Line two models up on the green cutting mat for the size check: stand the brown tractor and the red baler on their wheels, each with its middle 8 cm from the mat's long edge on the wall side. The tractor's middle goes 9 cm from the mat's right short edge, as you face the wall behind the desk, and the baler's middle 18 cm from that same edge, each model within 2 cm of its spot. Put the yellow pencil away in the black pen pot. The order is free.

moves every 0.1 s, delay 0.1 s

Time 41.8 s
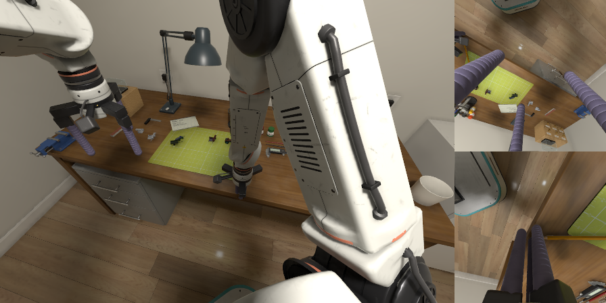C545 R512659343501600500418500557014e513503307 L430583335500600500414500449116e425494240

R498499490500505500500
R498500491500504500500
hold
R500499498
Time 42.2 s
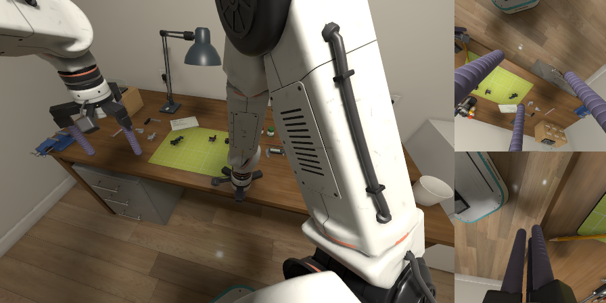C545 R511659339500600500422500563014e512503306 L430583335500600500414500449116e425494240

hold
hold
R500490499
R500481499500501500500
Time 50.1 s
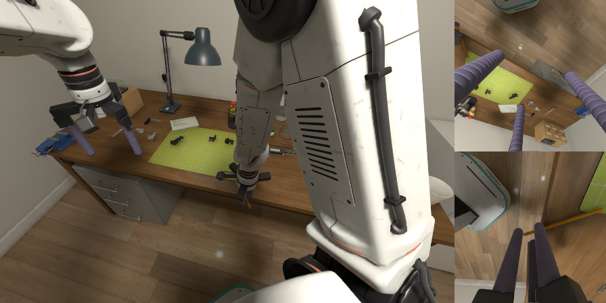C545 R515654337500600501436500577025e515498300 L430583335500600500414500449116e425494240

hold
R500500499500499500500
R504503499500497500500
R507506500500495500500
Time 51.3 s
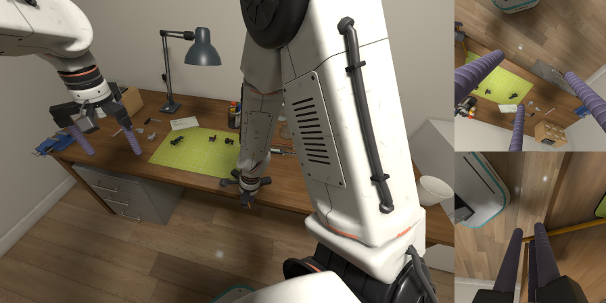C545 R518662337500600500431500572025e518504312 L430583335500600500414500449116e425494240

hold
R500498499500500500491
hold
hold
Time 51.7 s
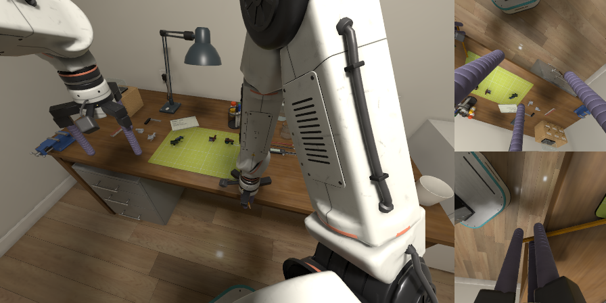C545 R518662337500600499431500572016e519504312 L430583335500600500414500449116e425494240

hold
R500499499500500500494
hold
hold
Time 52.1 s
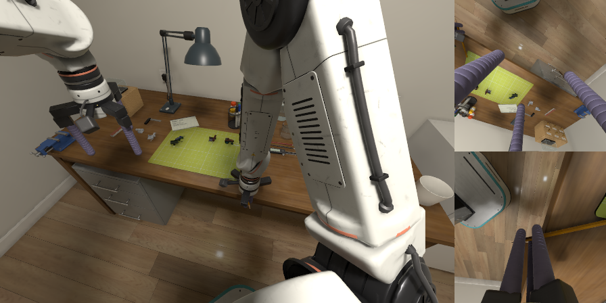C545 R518662337500600499431501572015e518504312 L430583335500600500414500449116e425494240

hold
R500495499
R500490500
R501486502
R502485505
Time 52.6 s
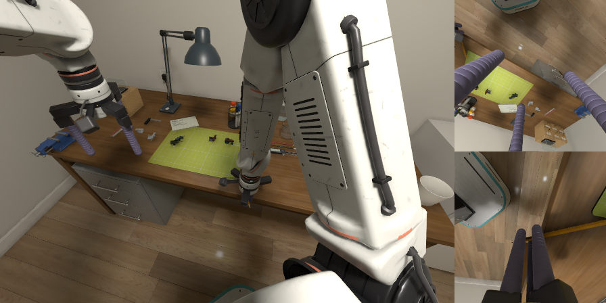C545 R518660338500600499431500572015e518501308 L430583335500600500414500449116e425494240

R504485513
R506486520
R506488521
R505491517
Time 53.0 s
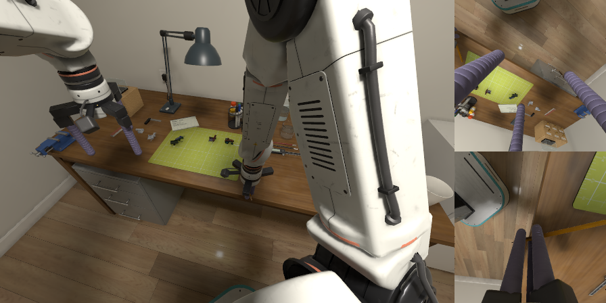C545 R520653345500600499431500572015e519500305 L430583335500600500414500449116e425494240

R503495509
hold
R500499499501500500500
hold
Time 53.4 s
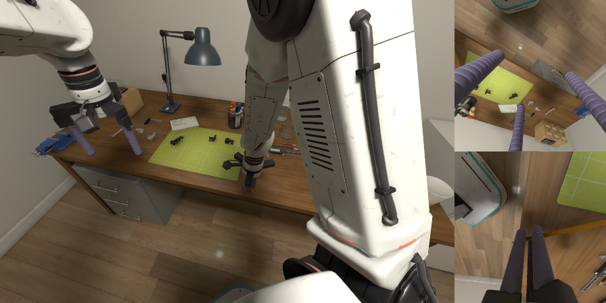C545 R521652348500600499431501572015e519500305 L430583335500600500414500449116e425494240

hold
R500494505500497497500
R500489511500494494500
R499484517499491491500
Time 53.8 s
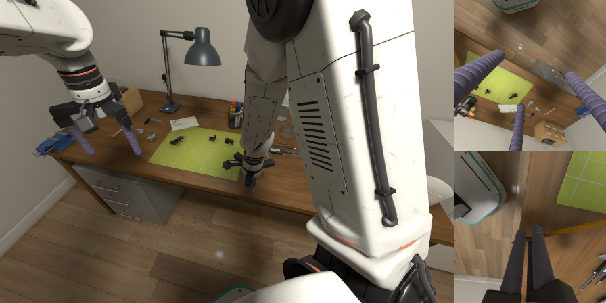C545 R521651349502600500430501571015e517500304 L430583335500600500414500449116e425494240

R499480523499488488500
R499477525499487487500e471510488
R500477525500487487500e484507494
R501477527500486487500e491505499
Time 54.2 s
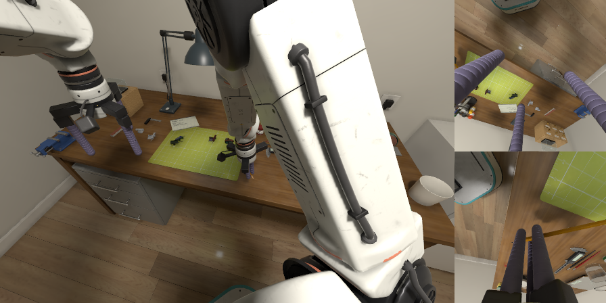C545 R521642360520598500419516556015e503503297 L430583335500600500414500449116e426494240

R500477527500486487500e494505503
R499477527500487487500e497505506
R499477527500487487500e499505508
R500478527500487487500e501505511
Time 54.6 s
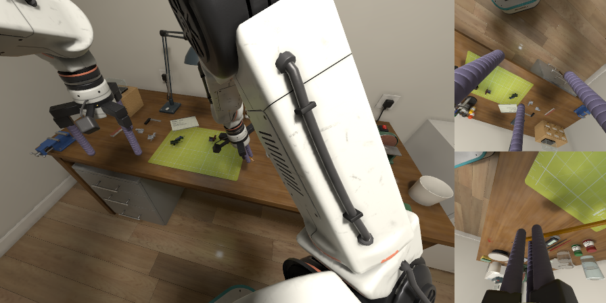C545 R520632373538592506414533538015e502504298 L430583335500600500414500449116e426494240

R500480526500487487500e502505513
R499481527500487486500e502506515
R499481527500486486500e504507516
R499482528500486487500e501508514
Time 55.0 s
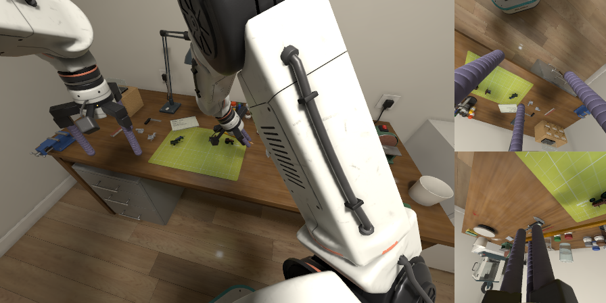C545 R520623385554583515417551521015e505506304 L430583335500600500414500449116e426494240

R499482527500487487500e494511510
R498481527500487487500e492511509
R498481527500486487500e497509511
R498482527500486487500e497509511
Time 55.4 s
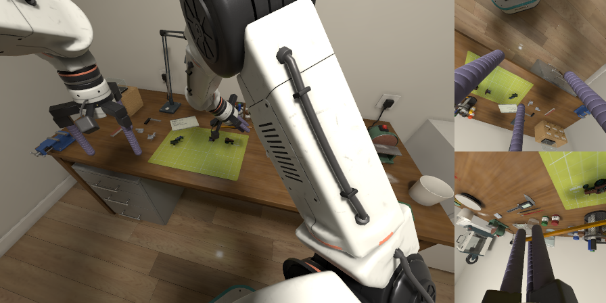C545 R519615398565571526426567503015e504509308 L430583335500600500414500449116e426494239

R498483527500486487500
R497485528500486487500
R497486528500486487500
R497488528500487487500
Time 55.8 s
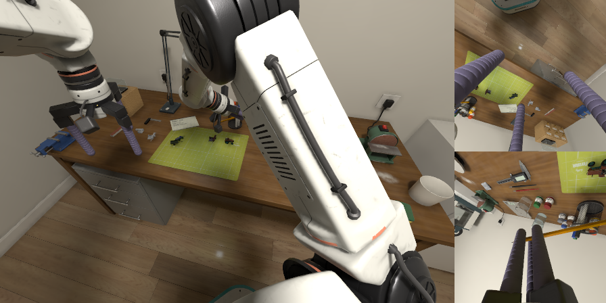C545 R518609411571558540441580488015e500514311 L430583335500600500414500449116e426494239

R497489528500487487500e498512513
R496490528500486487500e505509516
R497490527500486487500e502509513
R496489527500486487500e497511509
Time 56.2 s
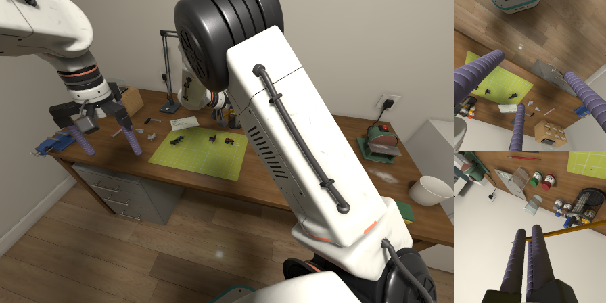C545 R516604424572544554462590478015e500518316 L430583335500600500414500449116e426494239

R496490527500486487500e496512508
R495490528500486487500e497511508
R496491528500486487500
R496493527500486488500
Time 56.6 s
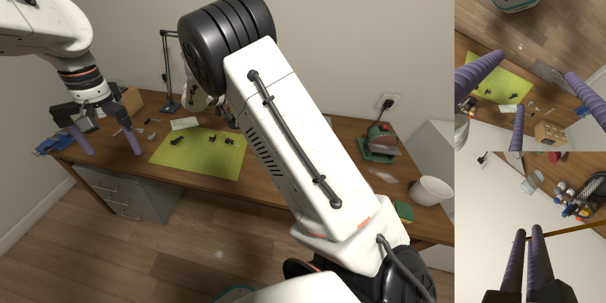C545 R514600437567530568486595471015e499522319 L430583335500600500414500449116e426494239

R495495527499486488500
R495495527499486487500
R495496527500486487500e501513511
R495496527500486487500e502513512
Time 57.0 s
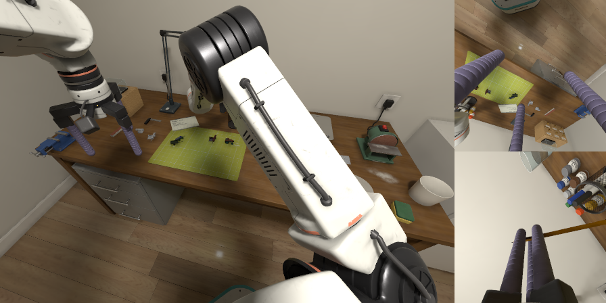C545 R512598449556519580511595470015e499527323 L430583335500600500414500449116e426494239

R495496526500486487500e502512511
R494495526500486488500
R494497525499486489500
R496497520499489490500
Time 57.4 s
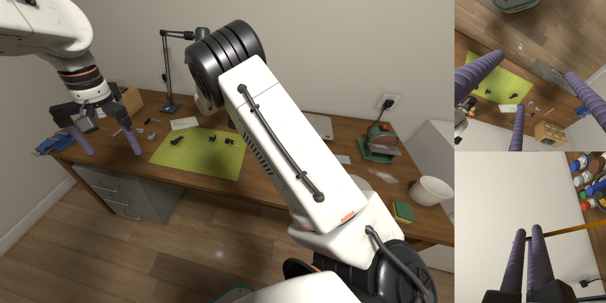C545 R509597462541510590535590474015e500531327 L430583335500600500414500449116e426494239

R498498513500492493500
R499498506500495496500
hold
hold
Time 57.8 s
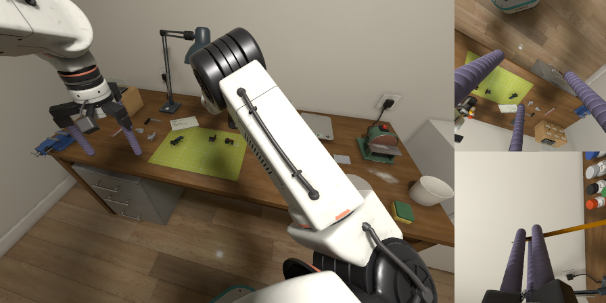C545 R508596467533507594546586477015e500533328 L430583335500600500414500449116e426494239

hold
hold
R500498499
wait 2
R500505497501500501500
R500513497
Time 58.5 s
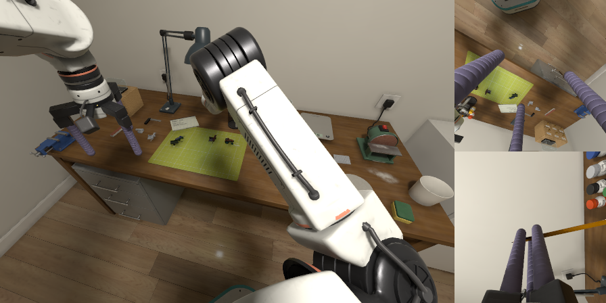C545 R508596467533507594545586478015e500533328 L430583335500600500414500449116e426494239

R500521496
R499526496
R499527496e497520509
R499527496e498521510
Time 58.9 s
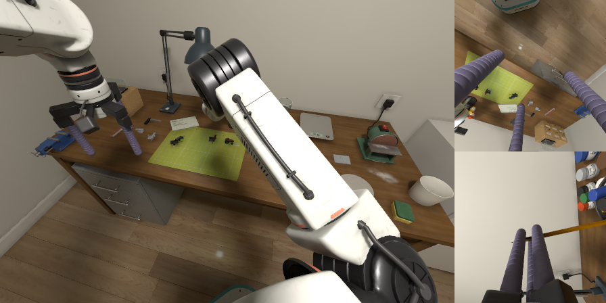C545 R508607466533507594545587478015e498540331 L430583335500600500414500449116e426494239

R500527495e498521509
R499526496
R499520497
R499515497
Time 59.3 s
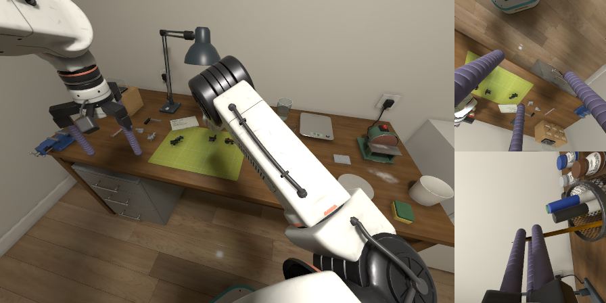C545 R508619465533507594545587478015e497547333 L430583335500600500414500449116e426494239

R499510497
R500506497
R500502498
R500500499500500500510
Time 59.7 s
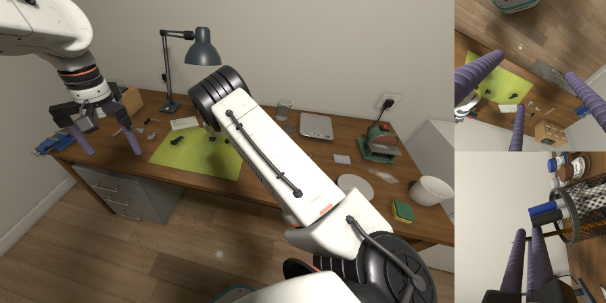C545 R507624464533507594545587478015e496550334 L430583335500600500414500449116e426494239

hold
hold
hold
hold
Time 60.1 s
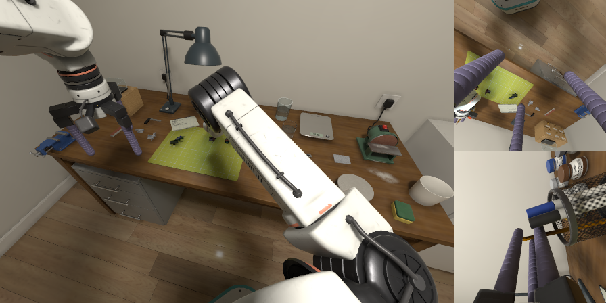C545 R507624464533507594545587478025e496550334 L430583335500600500414500449116e426494239

hold
R498498492
R496497486500500500503
R493496479
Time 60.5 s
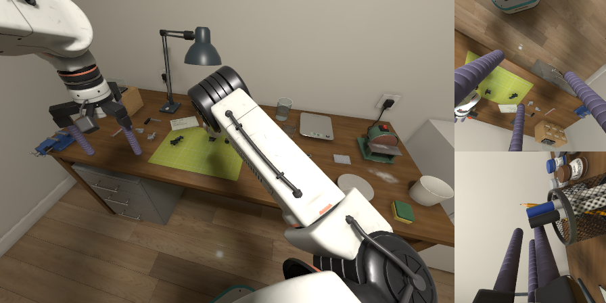C545 R507624462532507594545587478025e495548332 L430583335500600500414500449116e426494239

R492495474501500500519e492490489
R491493468e499483491
R492490464500500500530e502477490
R492487460e506473490
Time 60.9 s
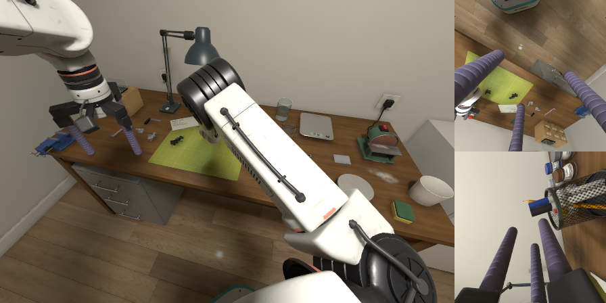C545 R503622450532507594545587478050e493539327 L430583335500600500414500449116e426494239

R491485458500501500540e508473490
R492485457e511474491
R492485459501500500526e510477491
R494487467e503484489
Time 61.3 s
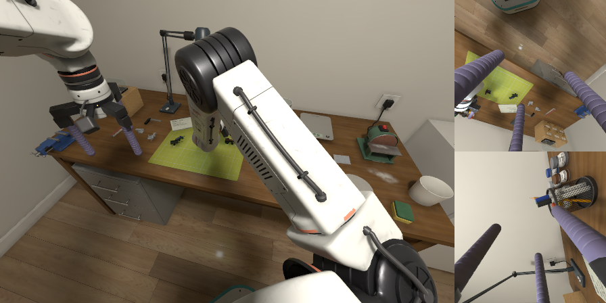C545 R499616432532507594545587478107e497526321 L430583335500600500414500449116e426494239

R496491476e497490488
R498495487
R499497495
R500499499
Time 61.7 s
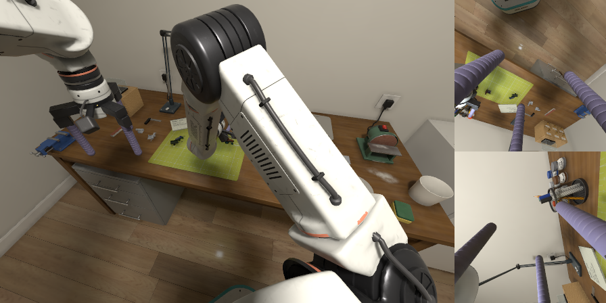C545 R498613424532507595545587479116e496523318 L430583335500600500414500449116e426494240

hold
hold
hold
hold
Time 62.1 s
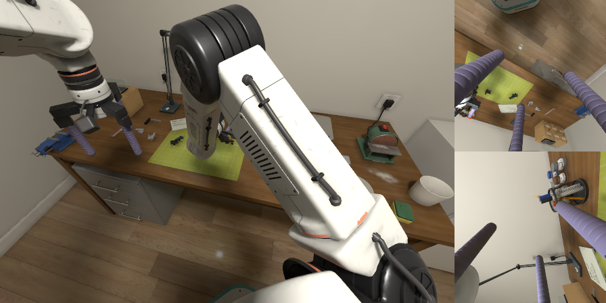C545 R498613424532507594545587479116e496523318 L430583335500600500414500449116e426494239

hold
hold
hold
hold
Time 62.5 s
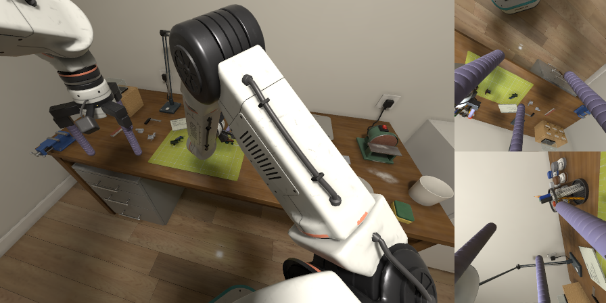C545 R498613424532507594545587479116e496523318 L430583335500600500414500449116e426494239

hold
hold
hold
hold
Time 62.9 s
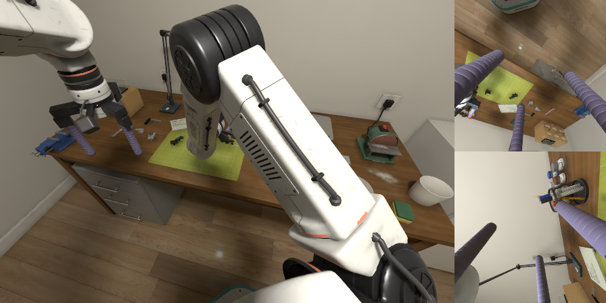C545 R498613424532507594545587479116e496523318 L430583335500600500414500449116e426494239

done
